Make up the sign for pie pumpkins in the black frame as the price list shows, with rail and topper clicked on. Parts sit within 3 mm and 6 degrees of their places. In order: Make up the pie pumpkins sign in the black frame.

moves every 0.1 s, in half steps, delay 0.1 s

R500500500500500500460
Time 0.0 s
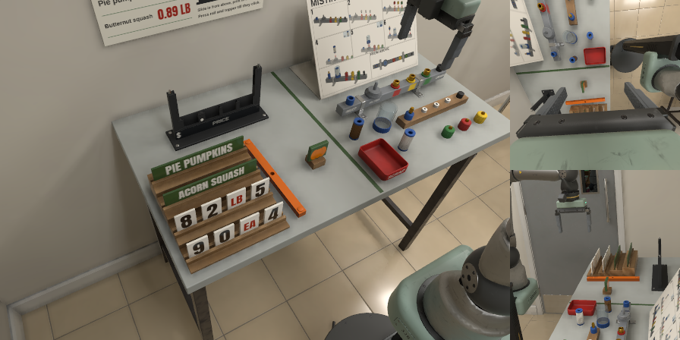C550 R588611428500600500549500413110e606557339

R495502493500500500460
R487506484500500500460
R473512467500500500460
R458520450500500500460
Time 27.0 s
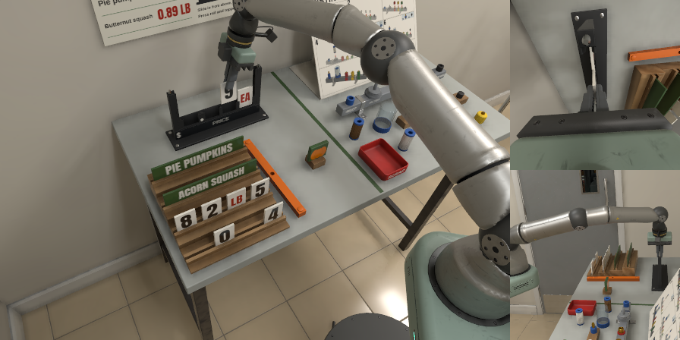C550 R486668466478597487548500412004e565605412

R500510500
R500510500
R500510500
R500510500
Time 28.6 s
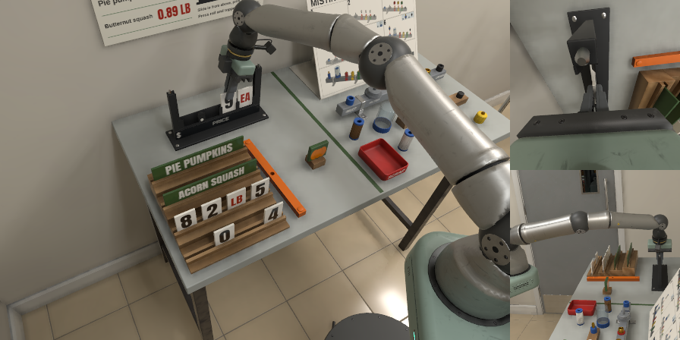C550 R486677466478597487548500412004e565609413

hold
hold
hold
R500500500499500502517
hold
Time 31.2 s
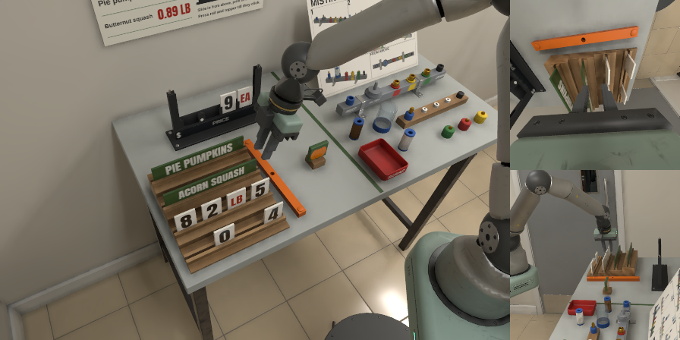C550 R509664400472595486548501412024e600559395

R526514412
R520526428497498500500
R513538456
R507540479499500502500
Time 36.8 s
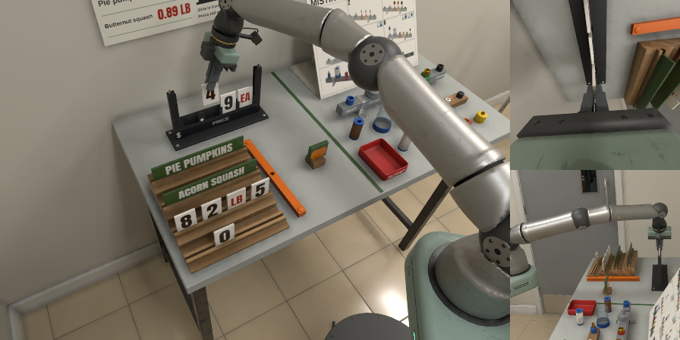C550 R474665460470594483548500412004e559607410

R500508500
hold
hold
hold
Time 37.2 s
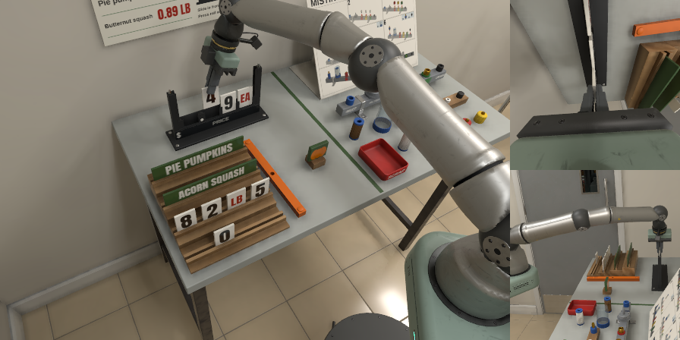C550 R474667460470594484548500412004e559608410

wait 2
R500502500
R500506500
R500510500
R500510500
R500510500
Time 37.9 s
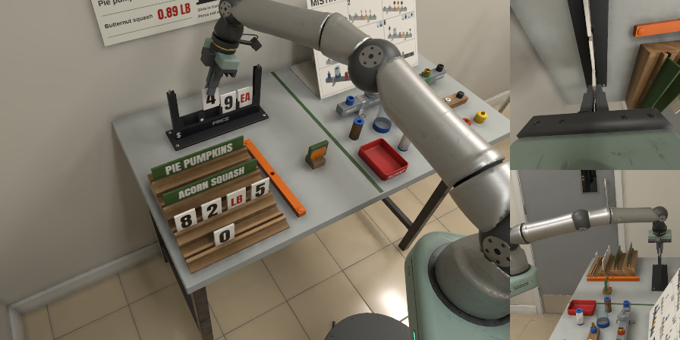C550 R474669460470594484548500412004e559608410

R500512500
R500512500
R500510500
R500510500
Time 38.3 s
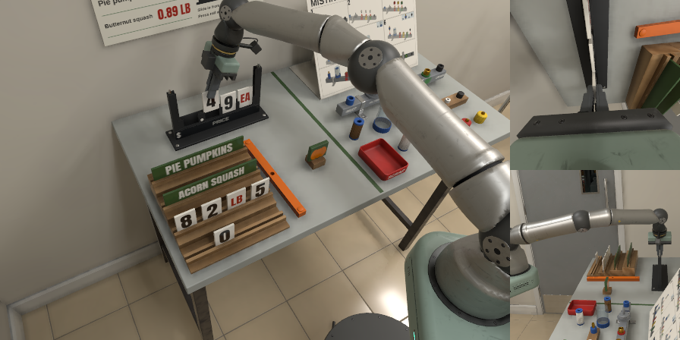C550 R474671460470594484548500412004e560609410

R500510500
R500510500
R500510500
R500510500
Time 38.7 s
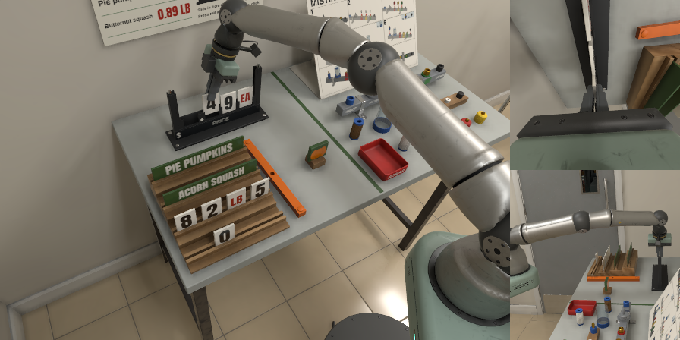C550 R474673460470594484548500412004e560610411

R500510500
R500510500
R500510500
R500510500
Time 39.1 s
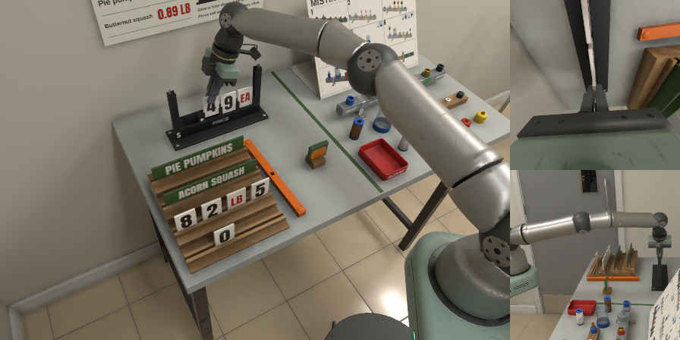C550 R473676460470594484548500412004e560611411

R500510500
R500510500
hold
R500502500499500502500
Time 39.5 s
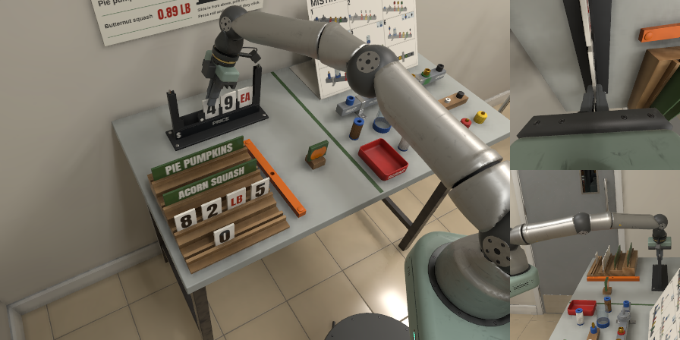C550 R473678459470594484548500412004e560612411

hold
hold
hold
R500500500500500500517
hold
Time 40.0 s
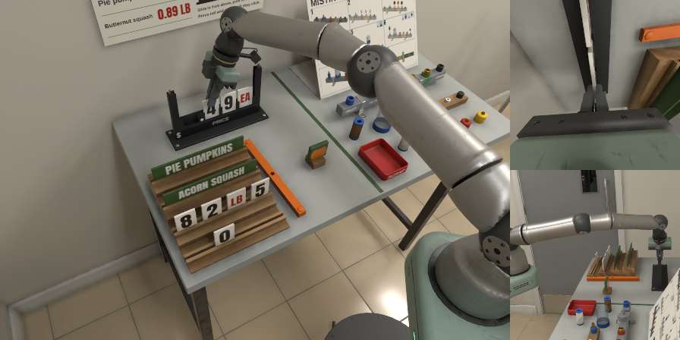C550 R473678459469594483548500412004e560612411

hold
hold
R502494501
R502482501
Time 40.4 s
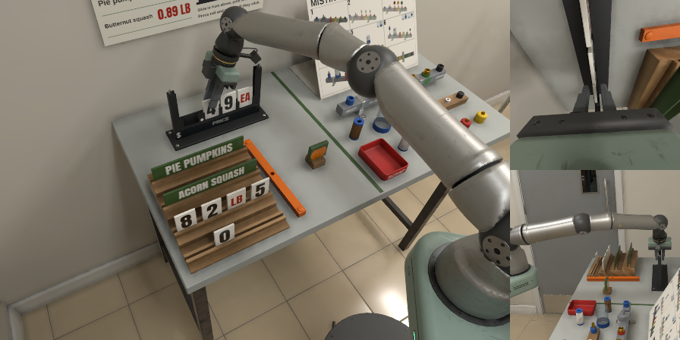C550 R473678459469594483548500412021e560612411

R503460497
R503438490e517462498
R514436473e545442506
R528460448497500503500
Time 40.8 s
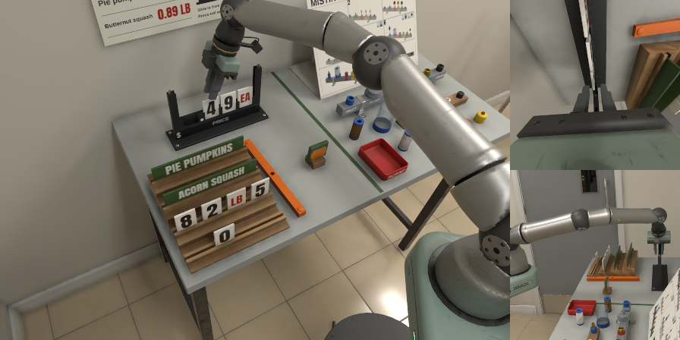C550 R474668458469594483548500412021e562607411

R534480427496500507500
R528492409496500507500
R520496397494500508503
R508500393494500508500
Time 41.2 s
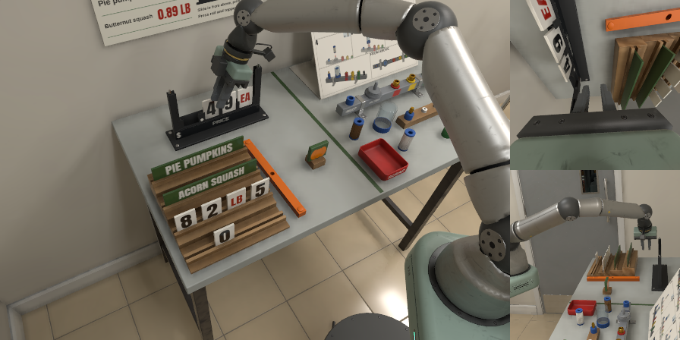C550 R480664441465592482548501412021e578591413

R500500393494500508500
R495498392495500509500e523466488
R495498392495498509500
R497498394494498508500
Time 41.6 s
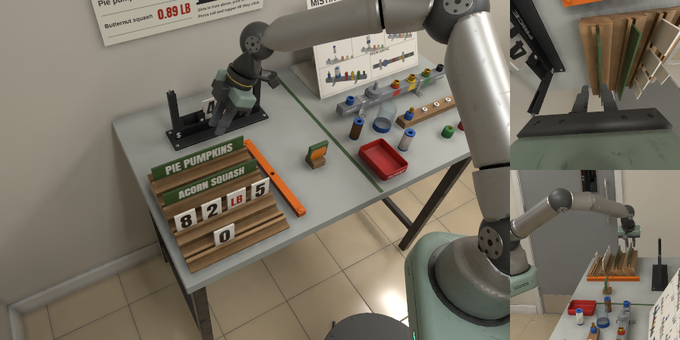C550 R481664417459589479548501412024e586581410

R495500392495500506500
R495500392496500507500
R495498395495500509500
R496502404494500508500
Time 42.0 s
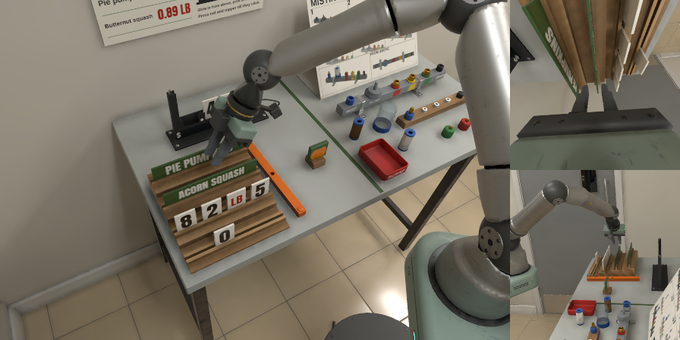C550 R480663394454586476548501412024e587573405

R498508418495498506500
R497522441496498505500
R497530466497500503500
R499528486
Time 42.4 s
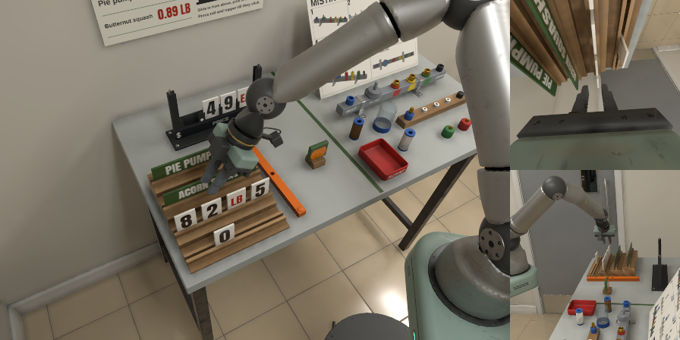C550 R479667378451583473548500412024e584569401

R499520494499500502500
R501512498
R502506501
hold
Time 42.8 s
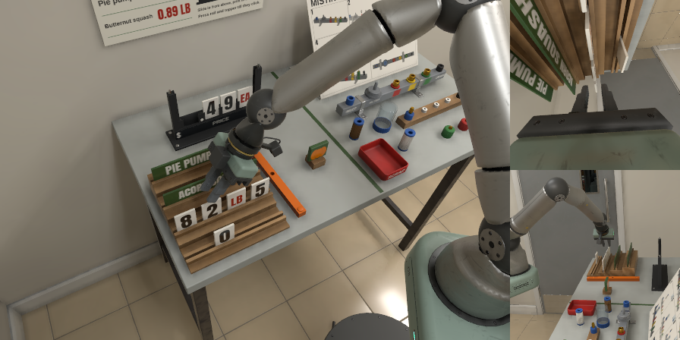C550 R479670377450582472548500412024e582571402

hold
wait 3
R500512500502500501500
R500526500
R500540500
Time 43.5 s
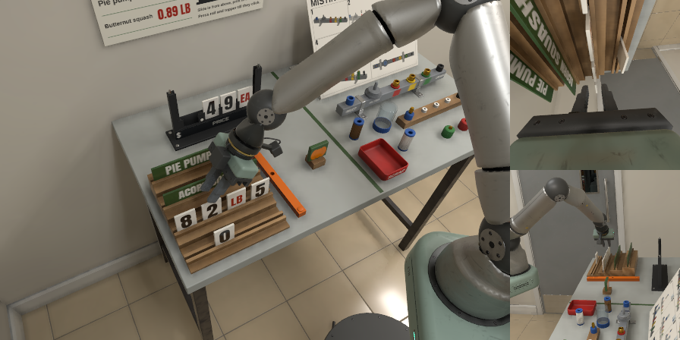C550 R479671377450582473548500412024e582571402

R500544500
R500536500
R500526500
R500514500
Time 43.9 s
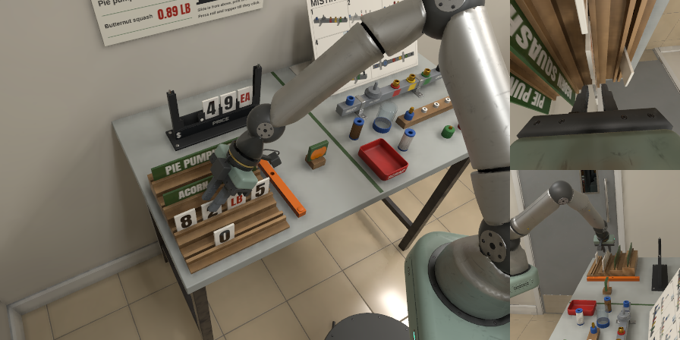C550 R479680377449582473548500412024e578575403

R500508500
hold
hold
R500500500500500500476
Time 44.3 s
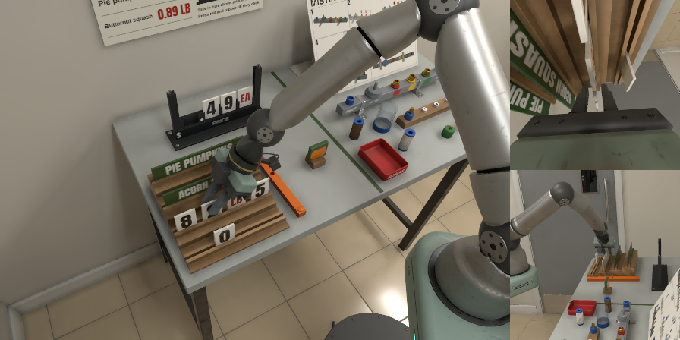C550 R479682377449582473548501412024e577576404

hold
hold
hold
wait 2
R500488500
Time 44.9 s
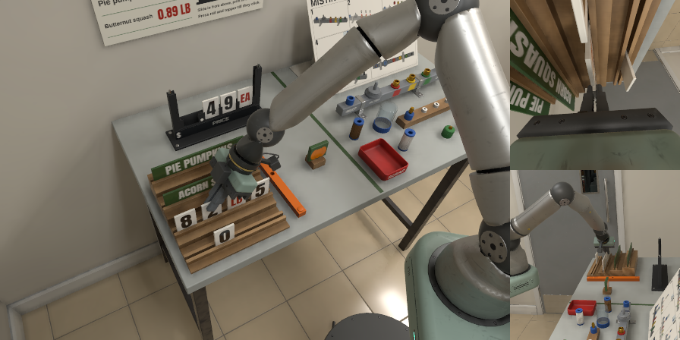C550 R479682377449582473548500412004e577576404

R500472500
R502446501
R500424503
R498410512e543476494
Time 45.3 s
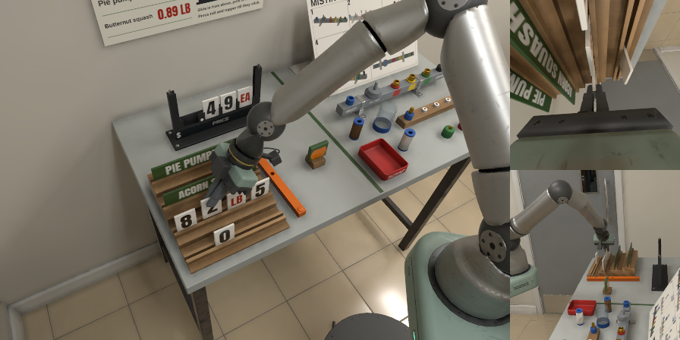C550 R479676377449582473548501412004e580573402

R492410525e543486502
R487432557e531506513
R480458582e515526526
R477482597e503542534
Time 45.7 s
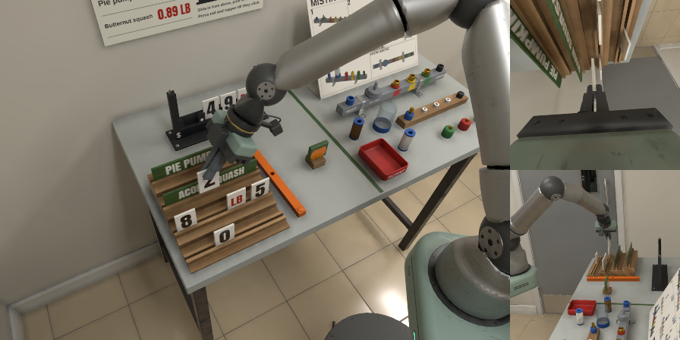C550 R478658383450582473548501412004e588569402

R477496603e495548535
R476502602e489550530
R476502602e481550526
R476502602e477552522
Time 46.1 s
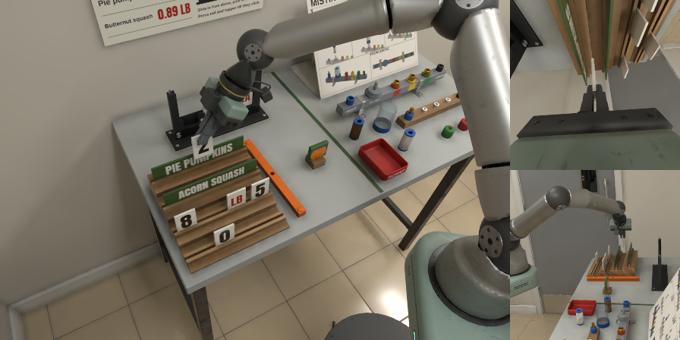C550 R473655405450582472548500412004e587580409

R477500603e469552519
R477500603
R474500601
R468502598
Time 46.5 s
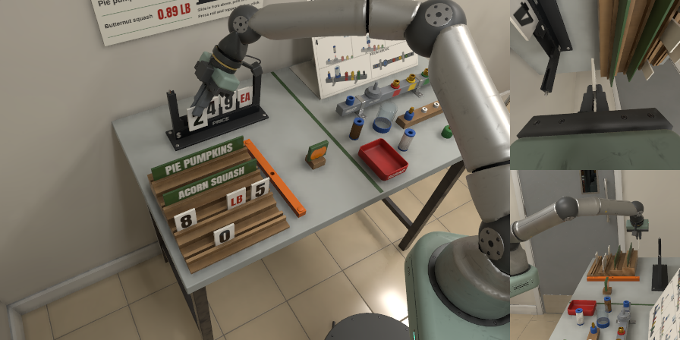C550 R468655428450582472548500412004e581591414

R465502593
R467514574502500501500
R471530554
R481542529
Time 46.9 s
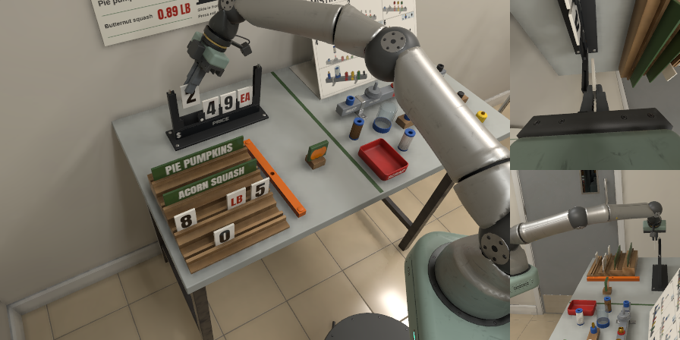C550 R461657448450582472549500413004e565605412

R491546511
R499536504
R500524500
R501514498
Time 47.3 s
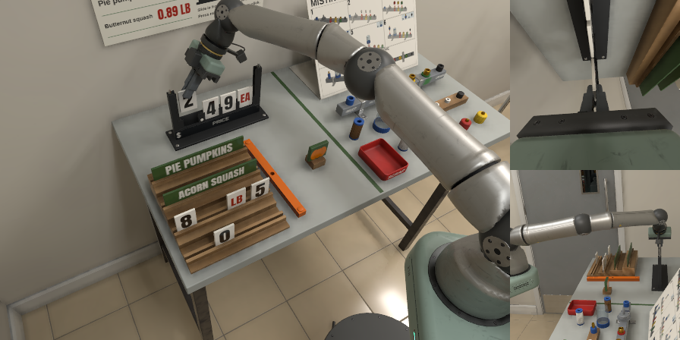C550 R459665452449582473548501412004e559614411

R500506500
hold
hold
R500500500
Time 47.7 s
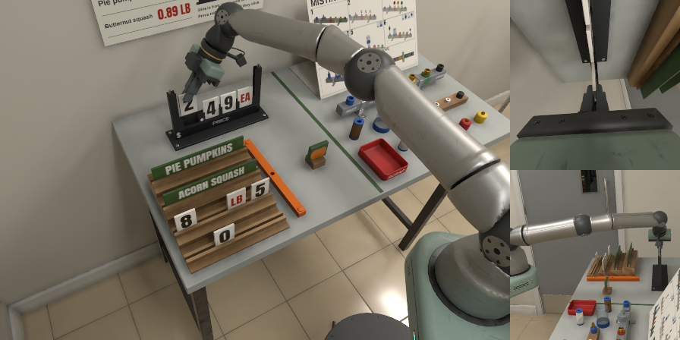C550 R459667451449582473548501412004e559614411

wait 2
R502502501498500499500
R502506501
R500510500498500499500
R500510500
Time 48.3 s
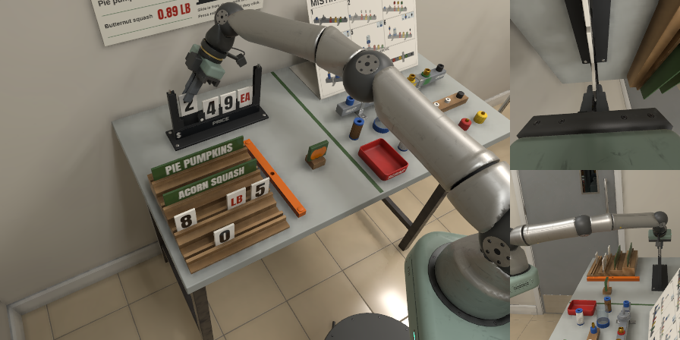C550 R459668452450582472548500412004e558615411

R500510500
R500510500
R500512500
R500512500
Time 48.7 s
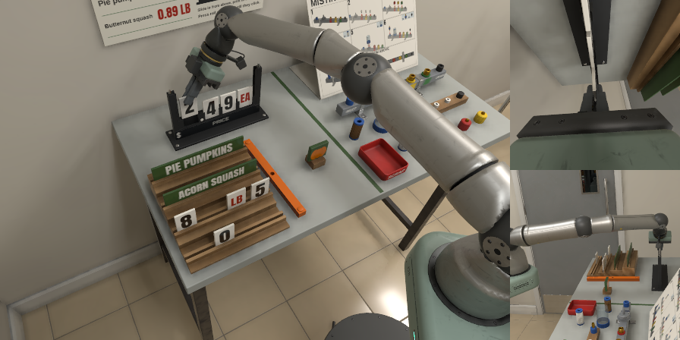C550 R459670452450582472548499412004e558617411

R500510500
R500508500
R500510500
R500510500
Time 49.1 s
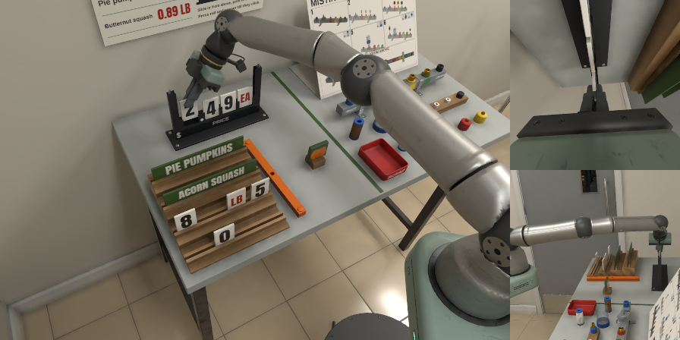C550 R459673452450582472548499412004e558618411

R500510500
R500510500
R500512500
R500510500
